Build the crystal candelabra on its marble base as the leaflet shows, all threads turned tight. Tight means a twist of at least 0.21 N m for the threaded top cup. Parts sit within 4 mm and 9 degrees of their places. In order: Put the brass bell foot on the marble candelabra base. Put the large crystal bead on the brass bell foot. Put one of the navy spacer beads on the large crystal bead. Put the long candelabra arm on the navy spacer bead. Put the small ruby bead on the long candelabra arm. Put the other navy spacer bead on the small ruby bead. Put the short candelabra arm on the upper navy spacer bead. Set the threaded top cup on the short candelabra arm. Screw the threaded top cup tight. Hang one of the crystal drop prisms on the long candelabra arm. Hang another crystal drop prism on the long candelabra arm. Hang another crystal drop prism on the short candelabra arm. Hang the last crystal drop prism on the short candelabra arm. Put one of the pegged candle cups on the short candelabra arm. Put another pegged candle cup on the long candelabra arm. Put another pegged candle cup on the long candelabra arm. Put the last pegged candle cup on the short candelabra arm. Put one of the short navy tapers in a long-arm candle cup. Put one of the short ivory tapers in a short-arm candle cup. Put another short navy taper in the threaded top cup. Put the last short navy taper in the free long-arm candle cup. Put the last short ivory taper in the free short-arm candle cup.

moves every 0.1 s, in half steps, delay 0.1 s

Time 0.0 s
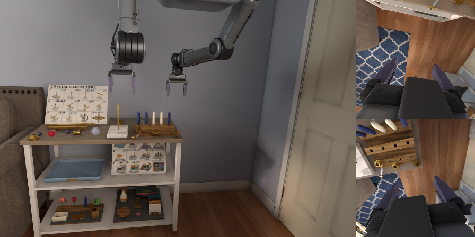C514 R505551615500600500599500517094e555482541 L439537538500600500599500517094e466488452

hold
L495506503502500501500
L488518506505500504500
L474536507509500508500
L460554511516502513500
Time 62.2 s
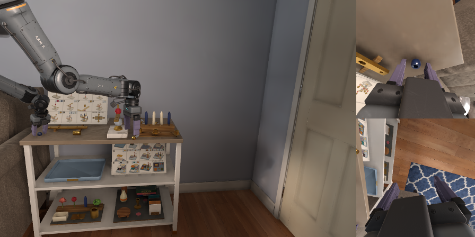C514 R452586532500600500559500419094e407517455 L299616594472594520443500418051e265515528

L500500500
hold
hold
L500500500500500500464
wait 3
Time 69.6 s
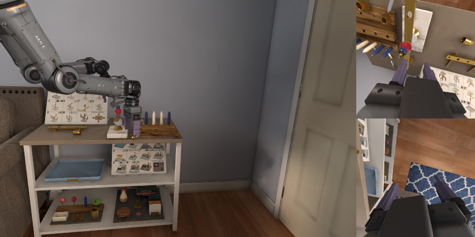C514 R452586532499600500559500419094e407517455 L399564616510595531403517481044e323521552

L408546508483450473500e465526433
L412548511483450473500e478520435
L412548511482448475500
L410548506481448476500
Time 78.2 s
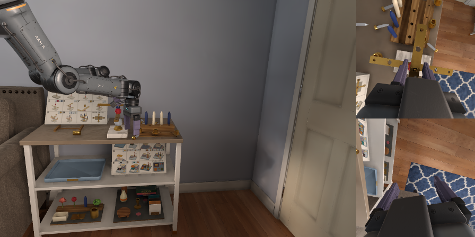C514 R452586532500600500559500419094e407517455 L417569618545589508517500402051e346519537

L500496500
L498494499
L494488498
L488480498
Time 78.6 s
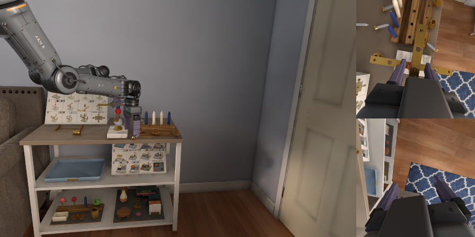C514 R452586532500600500559500419094e407517455 L417568618545589508517500402051e347519536

L486472499
L484468497
L487472497
L490480497
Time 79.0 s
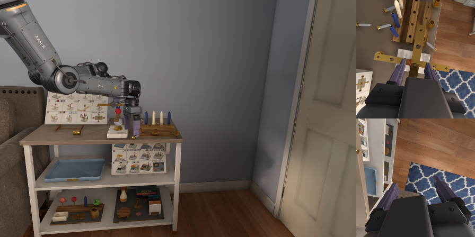C514 R452586532500600500559500419094e407517455 L414563617545589508517500402051e348519534

L493488499
L497494500
hold
hold
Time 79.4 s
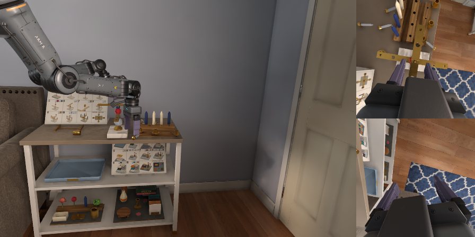C514 R452586532500600500559500419094e407517455 L412559617545589508517500402051e349519533

hold
R500498500 L500502500
R500492500e500492500 Le498492499
R500484500e500482500 Le496484499
R500476500e500474500 Le492478501
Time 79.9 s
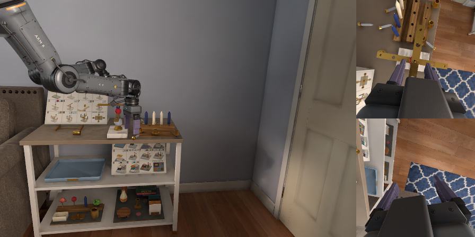C514 R452584532500600500559500419094e407516455 L412559617545589508517500402051e348518533

R500470500e500470500 Le489474504
R500466500e500464500 L500502500e489470504
R500464500e500462500 Le489466504
R500464500e500462500 Le489466504
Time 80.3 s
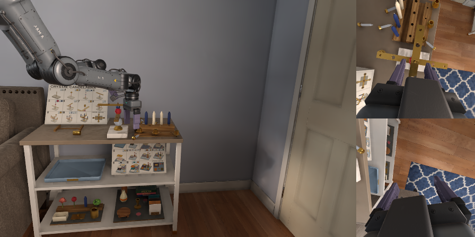C514 R452576532500600500559500419094e407507455 L412560617545589508517500402051e346511534

R500466500e500464500 Le491468505
R500470500e500468500 L500500500e491472505
R500474500e500474500 Le493476505
R500482500e500482500
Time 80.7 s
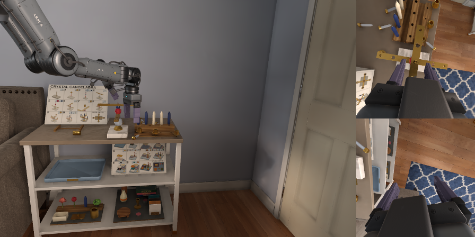C514 R452569532500600500559500419094e407500455 L412560617545589508517500402051e344504535

R500490500e500490500 L500498500
hold
hold
hold
L485500496499500504500
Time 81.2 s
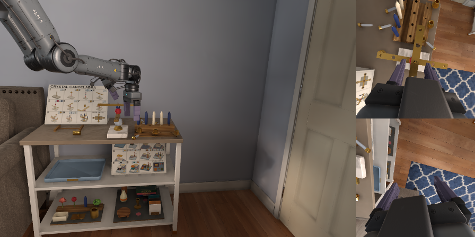C514 R452568532500600500559500419094e407499455 L412560617545589508517500402051e344503535

L466502491500502510500
L443506485500504518500
L421508480498506524500
L401514473497508529500
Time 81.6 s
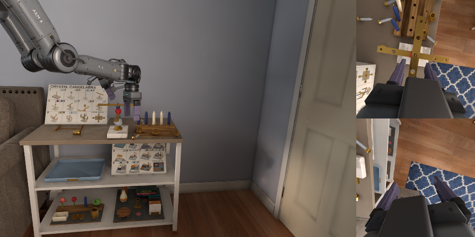C514 R452568532500600500559500419094e407499455 L403560614535593507515501401051e338506533

L391524473498508534500
L396542472498508532500
L406556475497508529500
L421576477495506525500
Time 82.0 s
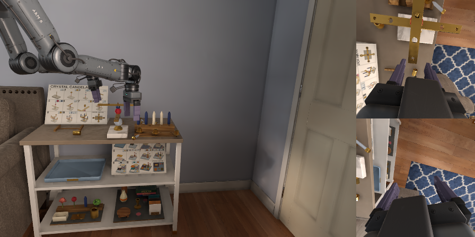C514 R452568532499600500559500419094e407499455 L383566609516599504510503401051e327509531

L430590482496506520500
L434596483498506519500
L436596484498504519500
L445586486499504517500
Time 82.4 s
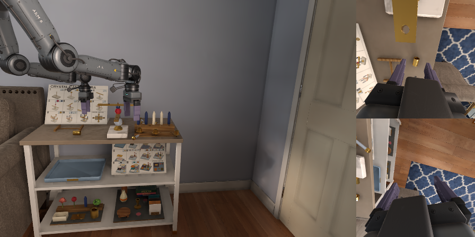C514 R452568532500600500559500419094e407499455 L365587604497600501504501400051e313510535

L453572488499504514500
L468550492498502509500
L483528496499502504500
L493514497
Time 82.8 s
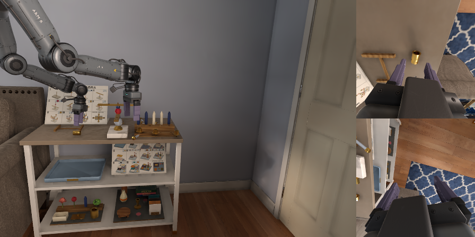C514 R452568532500600500559500419094e407499455 L356601602488599500502500400051e311509539

L496506499499500502500
L498502499
hold
hold
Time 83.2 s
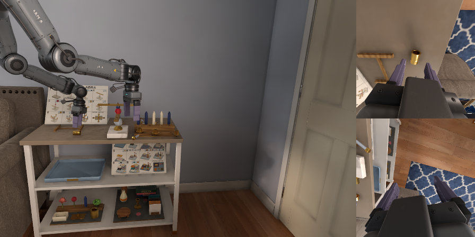C514 R452568532500600500559500419094e407499455 L355603602487599499501499400051e311509540

hold
L499510502
L497522503502500501500
L497536503
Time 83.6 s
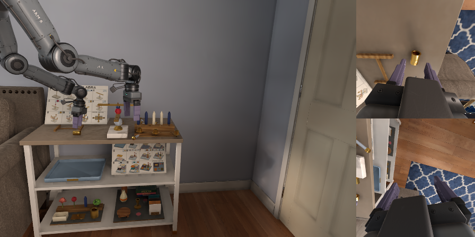C514 R452568532500600500559500419094e407499455 L354605602486599500501500400051e312508541

L496546502501502498500
L494546501
L494538501
L497524500
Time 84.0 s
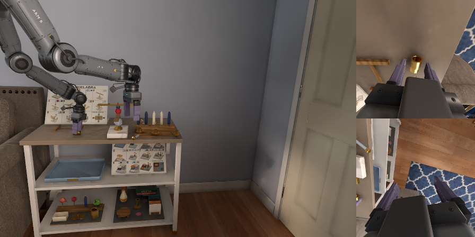C514 R452568532500600500559500419094e407499455 L353615602487599500501500400051e315507545

L499512502
hold
hold
hold
L501500498500500500467
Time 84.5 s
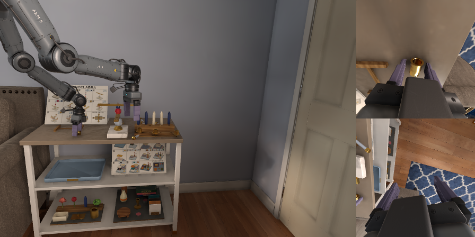C514 R452568532500600500559500419094e407499455 L353616602487599500501500400051e316506546

hold
L500500500
hold
hold
hold
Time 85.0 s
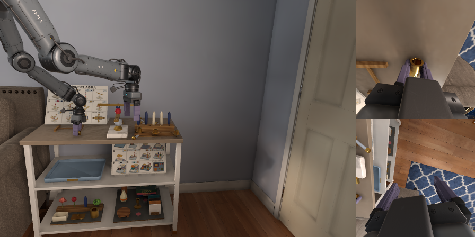C514 R452568532500600500559500419094e407499455 L353616602487599500501500400030e316506546

L500496500
L501492498
L508484494504496498500
L520472485511492493500
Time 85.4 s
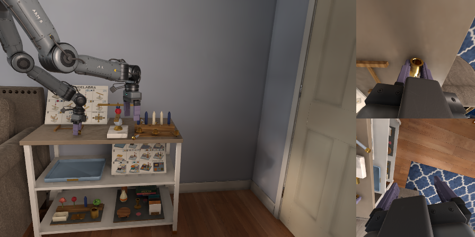C514 R452568532500600500559500419094e407499455 L353615602487599501501501400030e316506546

L536460472516490487500
L554452459522484482500
L569446453529480474500
L579442451531476468500e456508428
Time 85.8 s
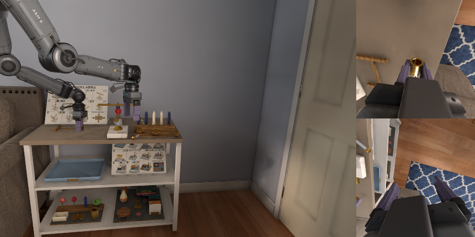C514 R452568532500600500559500419094e407499455 L365604593500599517515517403030e304510530

L581438455533474462500
L584434463533474460500
L582432479531476458500
L579430495531476456500
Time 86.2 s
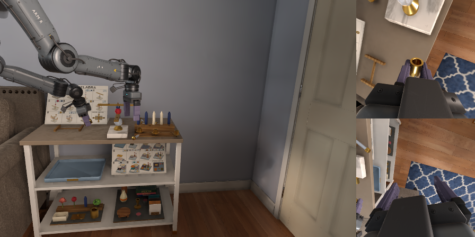C514 R452568532500600500559500419094e407499455 L383590585522588542540531414030e298511519

L575428512529476454500
L571428527528478453500
L569426546528480450500
L562426560526482449500
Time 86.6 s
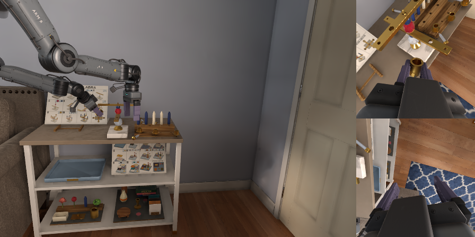C514 R452568532500600500559500419094e407499455 L399574591541565564565529430030e303512515

L557430575523486449500
L554436585523490449500
L547446588521492452500
L539460578517494457500
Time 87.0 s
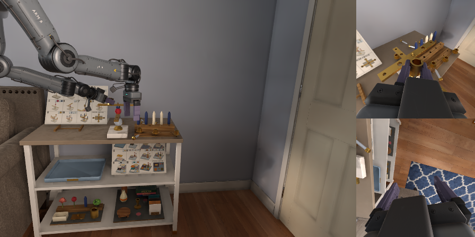C514 R452568532500600500559500419094e407499455 L411560609554534577579512440030e311512520

L529476562514496467500
L517488542509498479500
L509496523503500490500
L504498511502500494500
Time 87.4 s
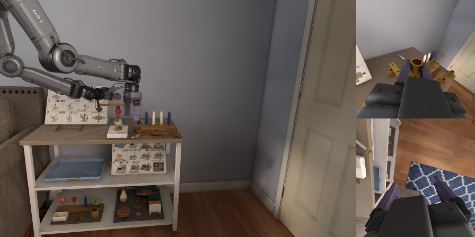C514 R452568532500600500559500419094e407499455 L416556619557518580582501442030e318511526

L501500506
hold
hold
hold
L502504501
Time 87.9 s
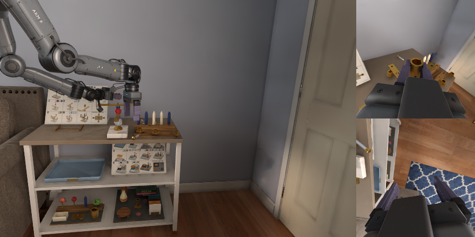C514 R452568532500600500559500419094e407499455 L416556619557517580582501442030e319511526

L502508501
L499514502
L499518502
L500520500
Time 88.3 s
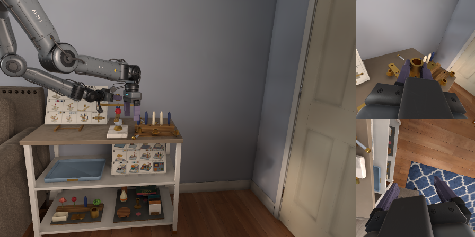C514 R452568532500600500559500419094e407499455 L416559620557517580582501442030e320511526

L500520500
L500516500
L500508500
L502502501
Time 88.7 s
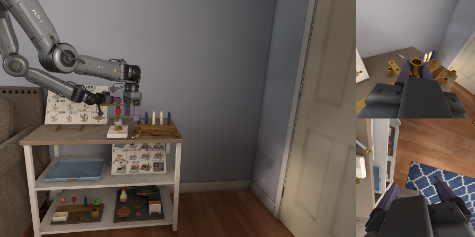C514 R452568532500600500559500419094e407499455 L416563620557517580582501442030e322510527

hold
hold
L500500500
hold
hold
hold
L502500501500500500522
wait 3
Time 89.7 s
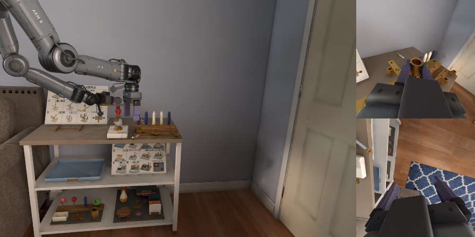C514 R452568532500600500559500419094e407499455 L416563620557517580582501442031e323510527

hold
hold
L497500497
L495500493
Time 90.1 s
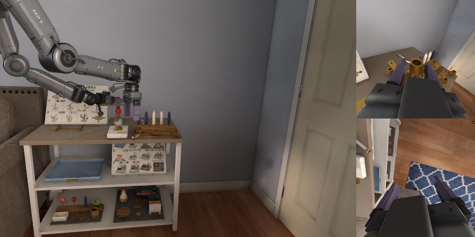C514 R452568532500600500559500419094e407499455 L416563620557517580582501442052e323510527

L490498487499500502500
L483494476496500502500
L478490470493498502500
L480484474485498506500
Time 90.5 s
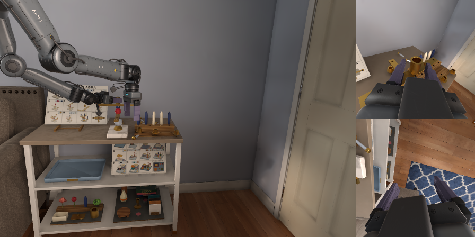C514 R452568532500600500559500419094e407499455 L413562616557519580582500442052e317512523

L488476483473498511500
L495470496462496515500
L503470505454496519500
L508472509450494521500
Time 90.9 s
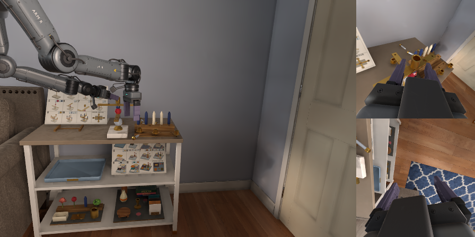C514 R452568532499600500559500419094e407499455 L410557613553538576583496444052e312512520

L508476512448492522500
L507482511447490524500
L506490508446490525500
L506498508447488527500
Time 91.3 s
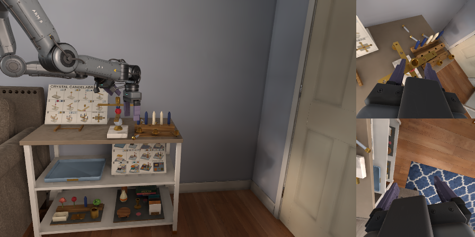C514 R452568532500600500559500419094e407499455 L412552615540572557587490452052e322511525

L505500507449488528500
L505500507449488528500
L503500505452486528500
L503500505459488526500
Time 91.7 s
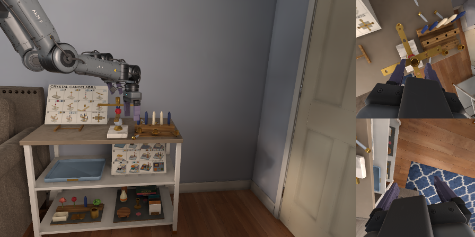C514 R452568532500600500559500419094e407499455 L414551617519595526593492464052e339503540

L502500504468490520500
L500500503480494515500
L500500500488498508500
L500500497493498505500
